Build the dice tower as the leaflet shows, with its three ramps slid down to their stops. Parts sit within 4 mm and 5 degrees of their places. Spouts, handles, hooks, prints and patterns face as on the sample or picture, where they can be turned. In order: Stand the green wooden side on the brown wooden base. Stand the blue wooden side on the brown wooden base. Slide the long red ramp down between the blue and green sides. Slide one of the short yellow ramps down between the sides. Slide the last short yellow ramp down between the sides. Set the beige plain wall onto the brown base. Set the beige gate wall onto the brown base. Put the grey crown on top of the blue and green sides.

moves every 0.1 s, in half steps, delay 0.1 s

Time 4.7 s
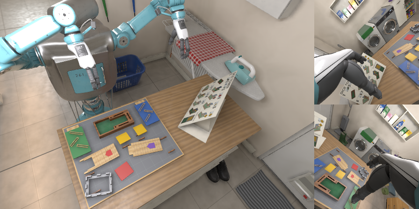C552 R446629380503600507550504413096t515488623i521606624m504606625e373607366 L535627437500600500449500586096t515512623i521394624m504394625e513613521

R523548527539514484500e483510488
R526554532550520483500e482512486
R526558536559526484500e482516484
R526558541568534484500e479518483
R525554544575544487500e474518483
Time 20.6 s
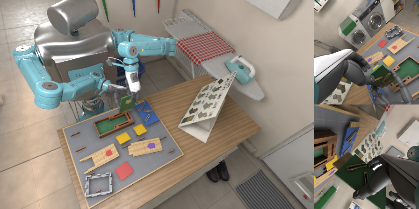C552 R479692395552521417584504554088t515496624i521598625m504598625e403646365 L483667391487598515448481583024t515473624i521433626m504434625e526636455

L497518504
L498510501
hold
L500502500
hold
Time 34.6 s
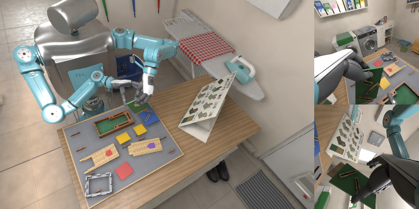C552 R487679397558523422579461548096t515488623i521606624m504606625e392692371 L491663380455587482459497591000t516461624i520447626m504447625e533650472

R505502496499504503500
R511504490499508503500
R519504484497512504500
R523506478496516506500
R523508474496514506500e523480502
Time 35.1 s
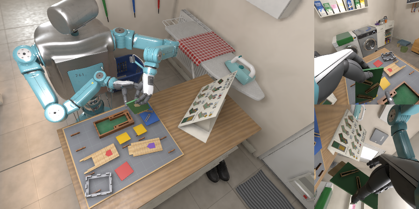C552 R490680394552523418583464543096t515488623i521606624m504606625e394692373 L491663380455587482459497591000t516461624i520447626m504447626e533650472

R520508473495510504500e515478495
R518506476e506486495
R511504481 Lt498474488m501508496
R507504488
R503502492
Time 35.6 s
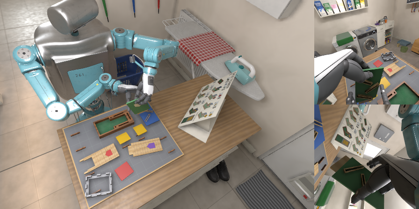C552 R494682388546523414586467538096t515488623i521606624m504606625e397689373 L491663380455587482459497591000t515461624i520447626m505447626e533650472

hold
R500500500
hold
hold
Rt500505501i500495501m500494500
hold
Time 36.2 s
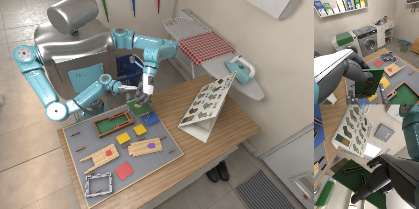C552 R495682387546523414586467538096t515488623i521606624m504606625e397688372 L491663380455587482459497591000t514462624i520447626m505446626e533650472

Ri500495501m500494501
Rt499507500i500494500m500494500
Rm500494500
Rt500506500i500495500
Rt500500501i500495500m500494500 Lt501475489i499521490m500510495
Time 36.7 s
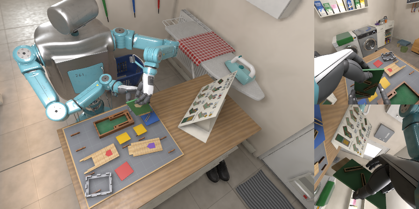C552 R495682387546523414586467538085t515496624i521596625m504597625e397689372 L491663380455587482459497591000t514462624i519447626m505446626e533650472

Rt500499500i500494500m500494500
Ri500495500
Ri500495500m500495500 Lt501474488i497518491
Ri500495500m500495500
Ri500495500m500495500 Lt503473488i497516492m499511494
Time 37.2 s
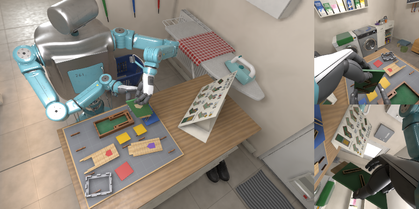C552 R495682387547523414586467538078t515496624i521589625m505589625e397689372 L491663380455587482459497591000t513462624i523449625m505445626e533650472

Ri500495500m500495500
Ri500495500m500495500
Ri500495500m500495500 Lt505473488i499519490
Ri500495500m499495500
Ri500495500m499495500
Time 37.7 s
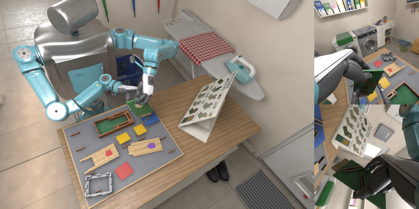C552 R495682387547523414586467538070t515496624i521581625m505581625e397689372 L491663380455587482459497591000t513462624i520448625m503446626e533650472

Ri500495500m500495500 Li498517492m502510495
Ri500495500m500495500
Ri500495500m500496500
Ri500495500m500496500
Ri500495500m500496500 Li499519491
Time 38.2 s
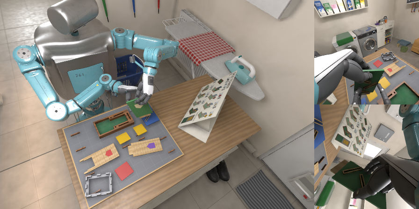C552 R495682387547523414586467538063t515496624i521574625m504574625e397689372 L491663380455587482459497591000t513462624i520448625m505446626e533650472

Ri500495500m500496500
Ri500495500m500496500
Ri500495500m500496500
Ri500495500m500496500
Ri500495500m500496500 Lt506473488
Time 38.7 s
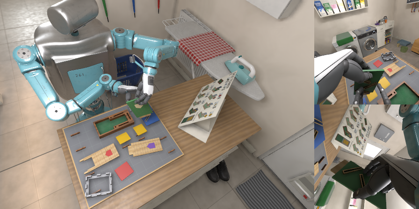C552 R495682387547523414586467538056t515496624i521566625m504568625e397689372 L491663380455587482459497591000t513462624i520448625m505446626e533650472

Ri500495500m500496500
Ri500495500m500496500
Ri500495500m500496500
Ri500495500m500496500
Ri500495500m500496500
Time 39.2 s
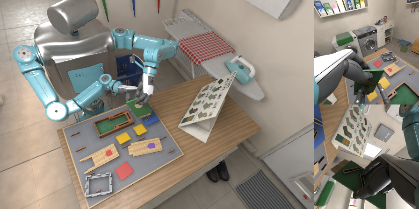C552 R495682387547523414586467538049t515496624i521559626m504562625e397689372 L491663380455587482459497591000t514462624i520448625m505446626e533650472

Ri500494500m500496500
Ri500494499m500495500
Rm500495500
Rm500495500
Ri500499500m500495500
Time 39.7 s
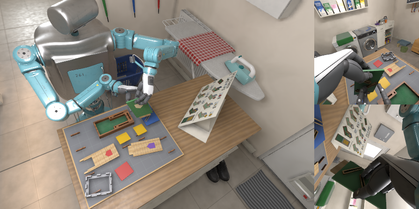C552 R495682387547523414586467538042t515496624i521551625m504555625e397689372 L491663380455587482459497591000t514462624i520448625m505446626e533650472

Rt500506501m500500499
Rt500504500m500498500
Rt500506500
Rt500505500
Rt500507500 Lt507473488
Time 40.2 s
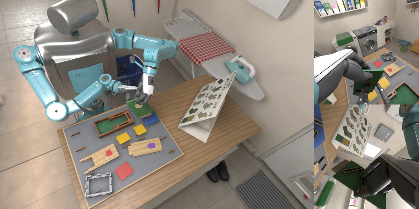C552 R495682387546523414586467538035t515501624i521550625m504551625e397689372 L491663380455587482459497591000t514462624i520448625m505446626e533650472

Rt500509500
Rt500509500
Rt500508500
Rt499510500i500498499m500498499
Rt500513499i500495498m500497498
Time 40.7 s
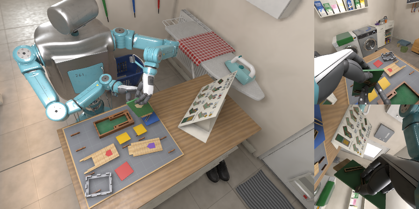C552 R495682387546523414586467538026t516509624i521550625m504551625e397689372 L492663380455587482459497591000t514463624i520448625m505446625e533650472

hold
hold
hold
Rm501495498
hold
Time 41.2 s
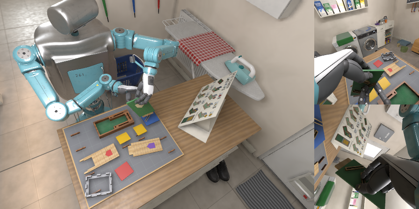C552 R494682387546523414586467538021t518513624i521546623m503552626e397689372 L492663380455588482459497591000t514463624i520448625m505446625e533650472

hold
R500500504i500502500m500497498
R495498509t498507500i500511502m500507500
R491496518t499504501i500516502m500516502
R487492524i500518502m500519501 L502498499
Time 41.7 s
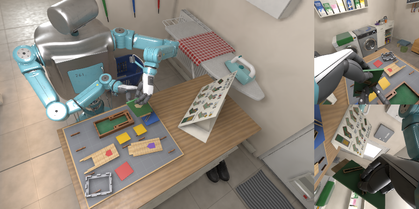C552 R494682388547523414586467538012t516522624i521548623m504550624e397689373 L491663380455587482459497591000t515463624i520448625m505446625e533650472

R481490520504502500500i500515501 L507492492497496499500
R473488508510506498500e500492496 L515482484493494499500
R467486487518508496500e492484482 L527464472487488500500
R462484467524512495500e482488475 L539448460482480500500
R457484452528514494500e472500478 L546438447479476499500
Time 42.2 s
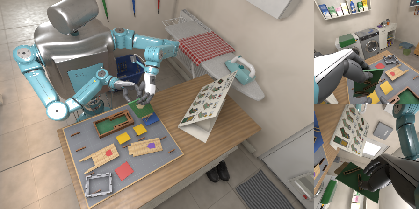C552 R488679391544528415587463533030t515524625i521568625m504569625e397688372 L495659376456586476455502589000t515463624i520448625m505446625e533649471

R457482445531516495500e466506480 L551432443477476498500
R456482443532516494500e466508483 L551432443477474498500
R456482443532516494500 L550434446475474498500t507472488i499518491m500510495
R455484442532516494500 L541446452477478502500
R455482442532516492500 L529462462477482507500
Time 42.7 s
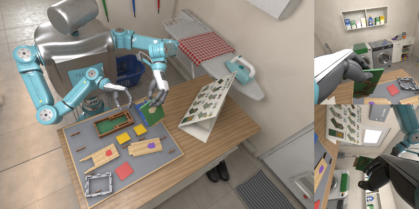C552 R476676377535550421587452509030t515524625i521569625m504569625e389689367 L508641361466579450436519574000t515463624i521448626m505447625e531645464

R453482442532516492500 L503496483477490513500
R454482444532514494500 L477530507480500518500e512536530
R455484442532516494500 L458556524481508525500e516550548
R455482442532516494500e471496485 L446572532480512529500e513560556
R455484442532516494500e471494485 L441578534481514531500
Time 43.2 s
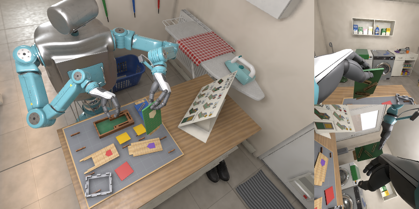C552 R464672362529570435583448482030t515524625i521569625m504569625e380691363 L507642358459563434429523566000t516462624i522448626m504447625e532651468

R458484444532516494500e474494488 L441578534482514528500
R467488454532514494500 L443574533484514527500
R481490465534512493500 L449564528485512525500
R500498480535510495500 L464548521489510519500
R514504493535510495500 L475532514493506512500
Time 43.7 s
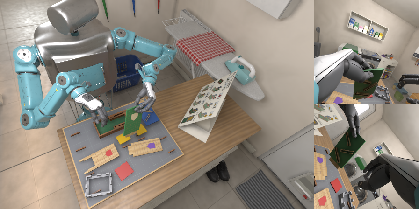C552 R454669350527585456576453455030t515524625i521569625m504569625e375689361 L491661366438538432432517571000t516462624i522448626m504447625e533668480

R521506503533508495500e526490503 L488516508
R525508506533508495500e518482496 L496504502499502503500
R527508505535508495500e513478494
R528508507537506494500e511480495
R526508508535506495500e509482496
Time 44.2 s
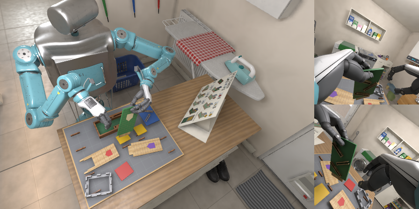C552 R459671351528594483570468436030t515524625i521569625m504569625e380686361 L487665368434532433433515573000t516462624i522448626m504447625e532672483

R525510506535508495500e509484496
R527510505535508495500e506486495
R527510505535506495500e506486495
R525508506533506495500e502486495
R520508506529506495500e500488496
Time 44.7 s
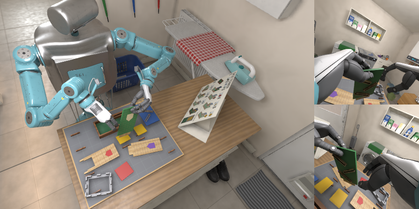C552 R467673354533594513565488425030t515524625i521569625m504569625e383682360 L487665368434532433433515573000t516462624i522448626m504447625e532672483

R515506504522504496500e497492495
R510504502514502498500e497494495
Re496496497
hold
hold
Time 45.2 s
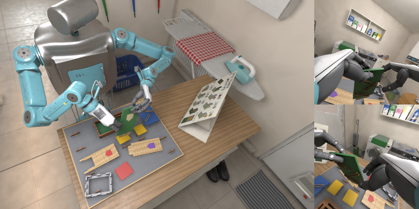C552 R471675355535589528562500421030t515524625i521569625m504569625e382679359 L487665368434532433433515573000t516462624i522448626m504447625e532672483

hold
hold
hold
hold
R503504501496500497500
R506508499493500494500
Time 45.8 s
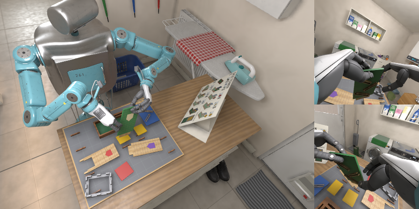C552 R471674355536589527562499421030t515524625i521569625m504569625e382679359 L487665368434532433433515573000t516462624i522448626m504447625e532672483

R511514499489502492500
R514518502487502491500
R516524506489500494500
R515526504494500496500
R513524505496500497500
